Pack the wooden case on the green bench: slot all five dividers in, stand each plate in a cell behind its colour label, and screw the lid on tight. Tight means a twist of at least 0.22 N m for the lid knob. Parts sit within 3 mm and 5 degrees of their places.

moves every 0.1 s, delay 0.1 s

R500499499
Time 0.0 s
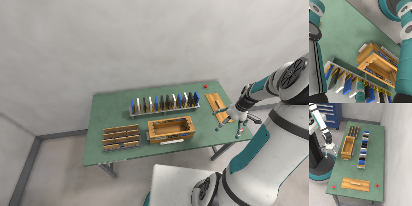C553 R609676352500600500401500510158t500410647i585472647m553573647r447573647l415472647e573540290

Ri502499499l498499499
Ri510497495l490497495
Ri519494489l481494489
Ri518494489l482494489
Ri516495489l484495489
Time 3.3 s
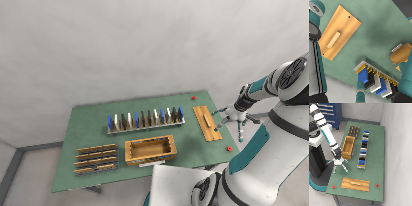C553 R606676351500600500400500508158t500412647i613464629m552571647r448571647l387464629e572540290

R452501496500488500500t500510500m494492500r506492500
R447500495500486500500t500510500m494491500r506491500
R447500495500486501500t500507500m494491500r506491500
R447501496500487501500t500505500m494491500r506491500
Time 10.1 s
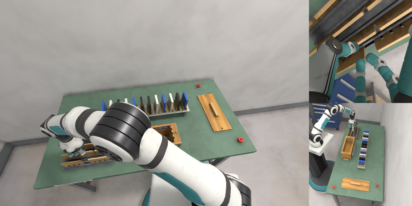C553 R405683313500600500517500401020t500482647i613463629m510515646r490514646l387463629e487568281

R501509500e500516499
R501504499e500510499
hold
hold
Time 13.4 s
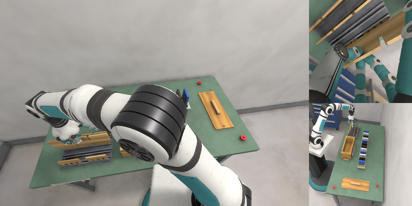C553 R417651315500600500517500401004t500492646i595469643m507509646r494508647l405469643e502550277

R555501506i498501501m492490493l502501501
R555502506i496502502l504502502
R554501506
R554501506
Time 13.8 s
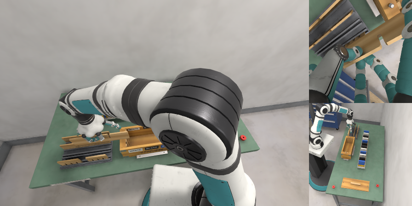C553 R440651318499600500517500401004t500492646i591470644m507509646r494508647l409470644e517540274

R554501506
R555502505
R555502505
R554501506
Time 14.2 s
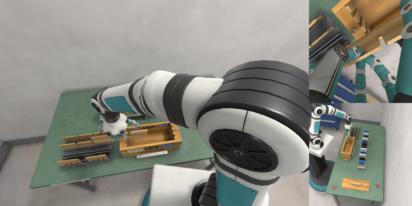C553 R461652320499600500517500401004t500492646i589471645m507509646r494508647l411471645e531534270

R554501506
R554502506
R553502506
R541505504
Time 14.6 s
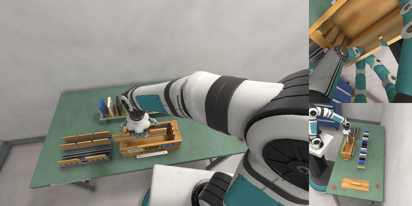C553 R484654324499600500517500401004t500492646i589471645m507509646r494508647l411471645e543531265

R526508502
R512507501
R504502500
hold
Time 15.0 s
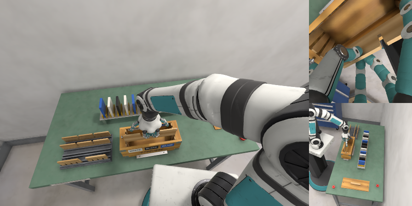C553 R497657325500600500517500401004t500492646i589471645m507509646r494508647l411471645e547531262

hold
R500499500501499498500
R499499500501499497500
R499499499501500497500
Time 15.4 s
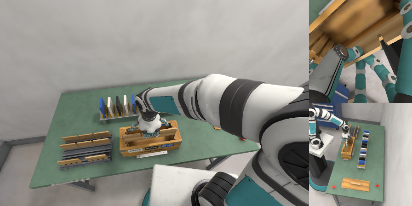C553 R497656325501600500517500401004t500492646i589471645m507509646r494508647l411471645e546531263

R500500499500500497500
R500502499
R500504499
R500505499
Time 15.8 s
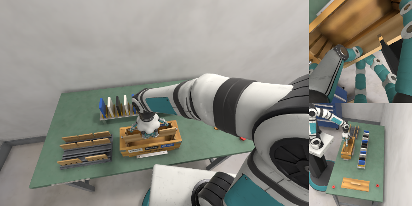C553 R496657325505600501517500402004t500492646i589471645m507509646r494508647l411471645e545531264

R499506499
R500506500500500502500
R502506500500500503500
R504507500500500504500
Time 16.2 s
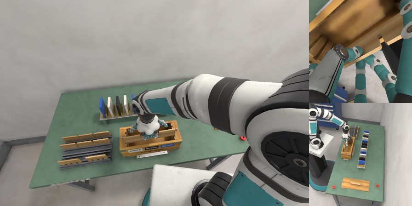C553 R496660325504600501518500402004t500492646i589471645m507509646r494508647l411471645e544531265

R504507500500500505500
hold
R501500500500500501500
R501499499
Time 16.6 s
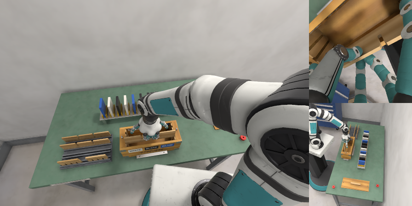C553 R496663325499600500518501402004t500492646i589471645m507509646r494508647l411471645e544531266

hold
hold
hold
R501500499
hold
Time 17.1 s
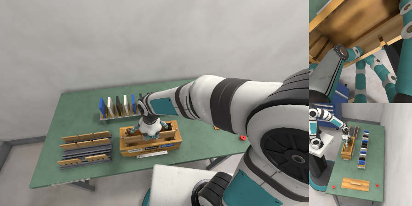C553 R497663325499600500518500402004t500492646i589471645m507509646r494508647l411471645e544531266

hold
R501499499t499514491m493489492r509487491
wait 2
R502506500
R502512500498500500500
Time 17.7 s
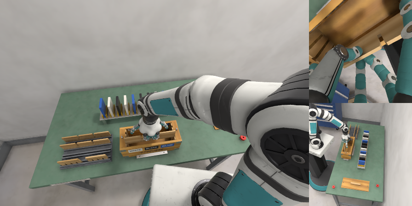C553 R496663325499600500518501402004t500492646i589471645m507508646r494508647l411471645e544531266

R501514500494500499500
R501513502490500499500
R501512502487500499500
R501512502486500498500
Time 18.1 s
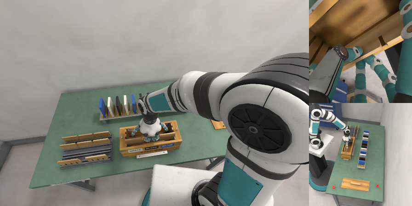C553 R497669325500599489518489402004t500492646i589471645m507509646r494508647l411471645e539533273

R500512501486500498500
R500512501486500498500
R501513501487500498500
R501514500490500498500
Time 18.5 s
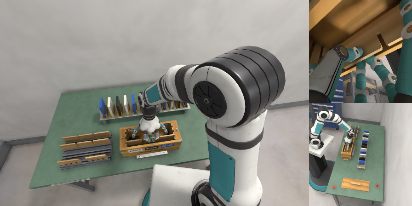C553 R497675326504595469517468407004t500493646i589471645m507509647r494509647l411471645e532539286

R501517499494500499500t499512492m492487491r509485489
R501520499
R501519498500500500500
R501516498
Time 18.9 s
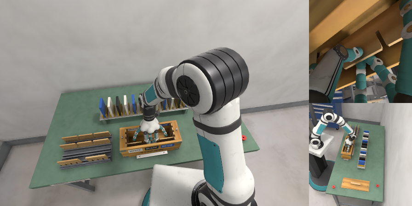C553 R497683326505592461516461409004t500493645i589471645m507510647r494509647l411471645e527544296

R501509499
Rt499512494
hold
hold
Rt500506497m496493496r505492495
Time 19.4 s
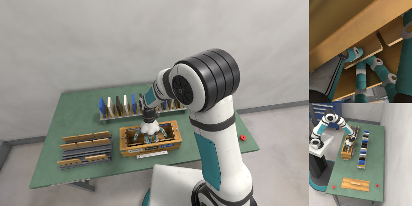C553 R497687326505592462516462409004t500493646i589471645m507510647r494509647l411471645e526546298

R501499498t500500499m500499500r500499500
Rt500499500m500500499r499500500
Rt500499499m500500499r500500499
Rt500499499m500500499r500500499
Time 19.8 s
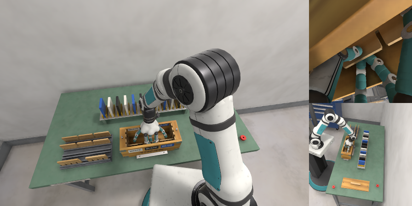C553 R497687325505592462516462409008t500491646i589471645m508511647r493511648l411471645e526546298

Rm501501499r500501499
Rt500499499m502502499r499502499
Rm502503500
Rr499501500
R501499499t500498500m502504501r499502501
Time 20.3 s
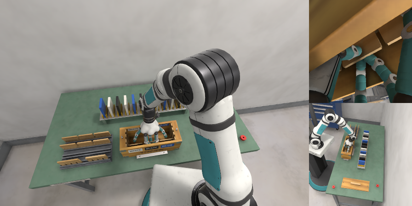C553 R497687325505592462516461409008t500490645i589471645m508510646r493511646l411471645e526547298

Rm503505501
Rr499503501
Rt500498501m503506502
R501494499m503507502
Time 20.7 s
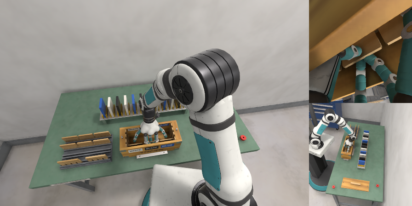C553 R497687325505592462516461409008t500490645i589471645m508510646r493511647l411471645e526547298

R501485499
R501472499t500498501m503507502r499503502
R501462498t500500501r499501500
R497456498500503499500t500501500m501505502r500499500
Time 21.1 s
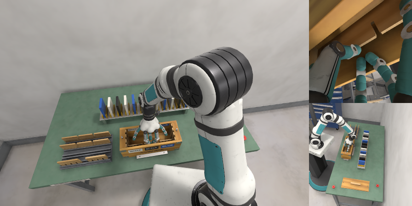C553 R497678325505592462517461409015t500487646i589471645m511515647r492514648l411471645e528544294

R490454499501509496500t500501500i510497495m498498500l490497495
R482464499503517493500t500495500i513496492m500499499r498502499l485495491
R475482499504523491500i516494489m499498498r498502499l482494488
R471496499504526491500i514495489m500499499l486495489
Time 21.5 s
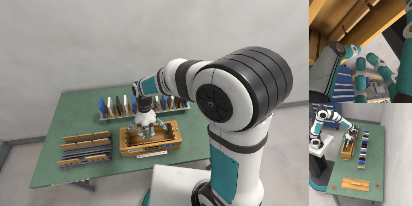C553 R491662325505593464497464407017t500486646i598468640m511516647r491513647l400468640e533538284

R470501499505527491500i511496491l490497492
R470501499505528491500t500499500i507498494l494498495
R471501499505528492500i503499497
R471501499505528492500i502499499
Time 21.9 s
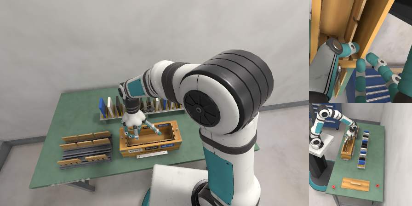C553 R478662325505595469454475415020t500483646i611464630m511515647r490515647l388464630e528539284

R471501499505528493500i501500500
R471501499504528493500i501500500
R471500498504528493500
R471501498505529494500
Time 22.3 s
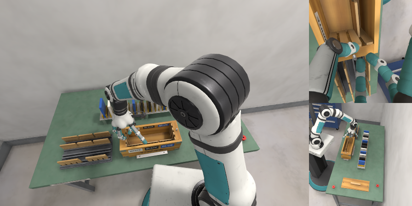C553 R464663325504596474421487440020t500482646i613463629m511515647r490515647l387464629e522541285

R471501499505529494500
R471500499505528495500
R471500499505528495500
R471501499504529495500
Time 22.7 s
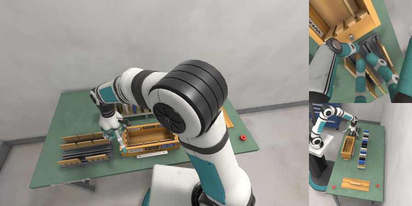C553 R451664325503598480402499479020t500482646i613464629m511515647r490515647l387464629e516544285

R471501499504529496500
R471501499505529496500
R471500498505529497500
R471500498504529497500
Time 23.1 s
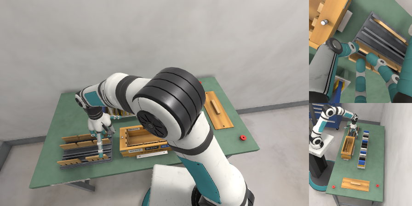C553 R440664325503599485402505517020t500482646i613464629m511515647r490515647l387464629e509548285

R471501499504529497500
R471501499504529498500
R471501499505529499500
R471500499505529499500
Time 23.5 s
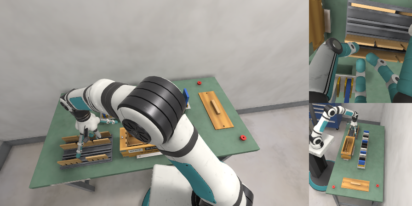C553 R426665325502599490419507558020t500482646i613464629m511515647r490515647l387464629e502553285

R471500499504529499500
R471501498504529499500
R471503499504529500500
R474513499504526501500
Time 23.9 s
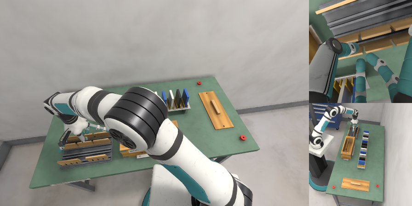C553 R411666324501600497457503590020t500482646i613464629m511515647r490515647l387464629e495559285

R480529499503521501500
R487535499502514500500
R495529500
R500518499500501501500
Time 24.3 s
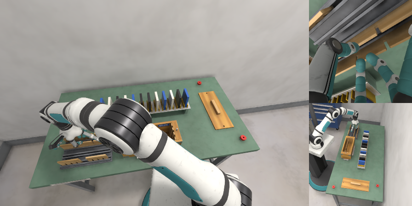C553 R403678324501600500483500599020t500482646i613464629m511515647r490515647l387464629e487569286

hold
R502500499
hold
hold
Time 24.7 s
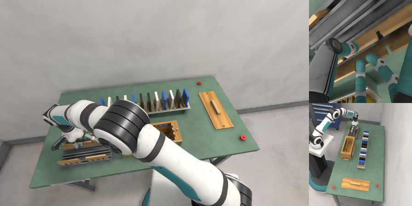C553 R403681324500600500483500599020t500482646i613464629m511515647r490515647l387464629e486571286

R501506500
R502513500
R502515499
R501513499t500501501m499498500r501498500
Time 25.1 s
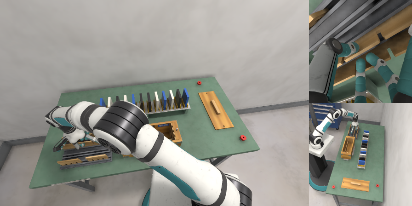C553 R404685324500600500483500599020t500482646i613464629m511515647r490515647l387464629e485572287

R501508499t500504501m497495500r503496500
R501504500t500505500r503496500
Rt500506500m497495500r503495500
Rt500506500m496495500r503495500
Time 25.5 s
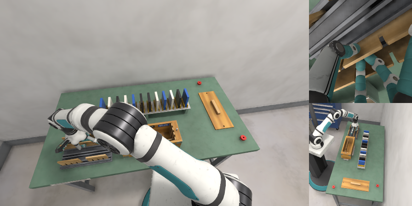C553 R404689324500600500483500599012t500486647i613464629m508511647r492512647l387464629e484574287

Rt500505500m496495500r503495500
Rt500504500m495494501r504495500
R501499499t500505497m497496497r503497497
Rt500510494i498501502m494492493r506493494l503501502
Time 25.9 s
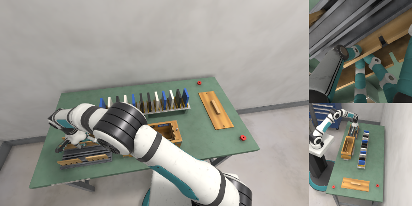C553 R404689324500600500483500599006t500490648i613464629m507508650r493509649l387464629e484574287

Rt500516489i494502505m491488488r509489490l506502505
Rt500516489i493502506m490487489r509488490l506502505
Rt500516490i494502505r509488491l506502505
Rt500515491i494502505l506502505
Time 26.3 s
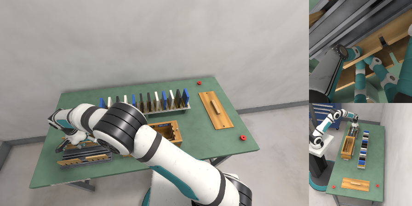C553 R404689324500600500483500599003t500492646i607465634m506508647r494508647l393465634e484574287

Ri494502505l506502505
R501498500i494502504l506502504
Rl506502504
Rm490486490l506502503
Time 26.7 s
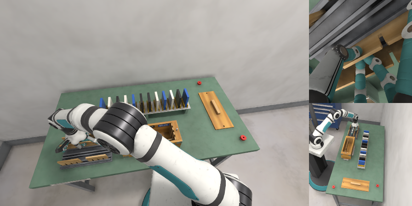C553 R404689324500600500483500599003t500492647i600468640m506508647r494508647l400468640e484574287

R501498499i495501503l506502503
Ri494502503l506502503
R501494499i494502503r508488492l506502503
R501486499
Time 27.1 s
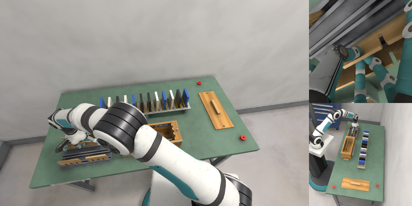C553 R404688324500600500483500599003t500491647i596469642m506508647r494508647l406470643e484574287

R501473499i496501502
R501460499
R501450500
R502447500
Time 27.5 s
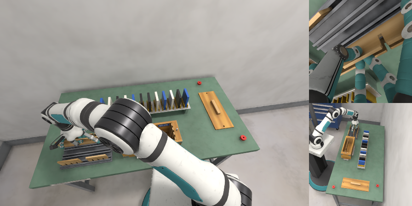C553 R404675324500600500483500599003t500491647i590471645m506508647r494508647l410471645e487569286

R511452501
R526460503
R539473505
R547487506
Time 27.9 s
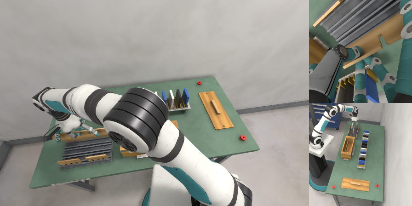C553 R409658325500600500483500599003t500491647i590471645m506508647r494508647l410471645e495558283

R552496507
R553498507
R553498507
R552499507
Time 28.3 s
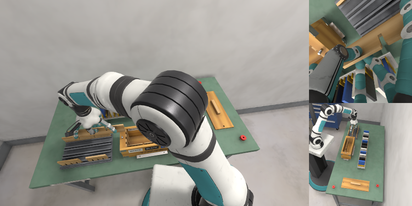C553 R433654329500600500483500599003t500491647i590471645m506508647r494508647l410471645e509546281

R552499507
R552499507
R553498507
R553498507
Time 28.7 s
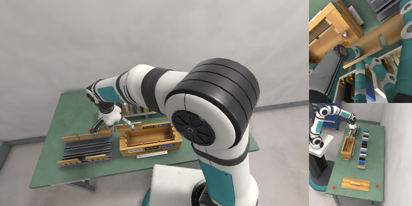C553 R453654332500600500483500598003t500491647i590471645m506508647r494508647l410471645e522539279

R552499507
R552499507m490485489
R552498507
R552498507
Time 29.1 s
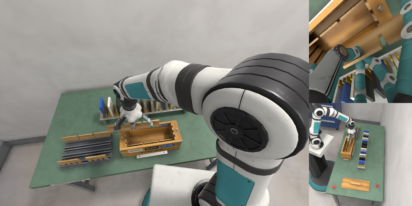C553 R478654336500600500483500598003t500491647i590471645m506508647r494508647l410471645e534534275

R543501506
R528506503
R515507501
R506504500
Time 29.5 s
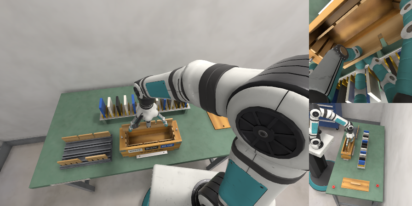C553 R494656339500600500483500598003t500491647i590471645m506508647r494508647l410471645e541533272

Rr507489493
hold
hold
R501498500500500501500
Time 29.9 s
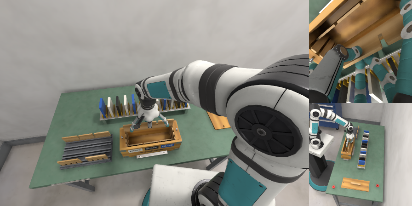C553 R494657339500600500483500598003t500491647i590471645m506508647r494508647l410471645e541533272

R502498500500500503500
R503499499500501503500
R503499499500501503500
R502502499
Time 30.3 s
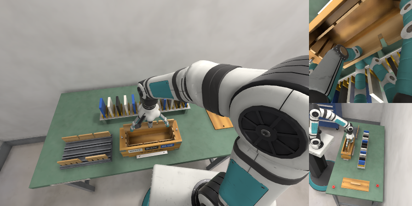C553 R495657339497600500484500599003t500491647i590471645m506508647r494508647l410471645e542532271

R502505499
R502506499
R502505499
R501505499500500499500
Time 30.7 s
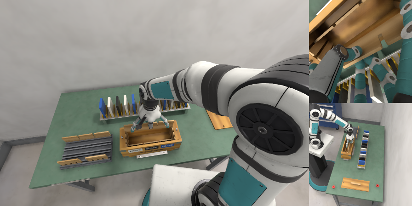C553 R495659339496600500484500599003t500491647i590471645m506508647r494508647l410471645e541533272

R500506499500500497500m489485488
R499507500501500496500
R498507499501500496500
R499503499501500497500
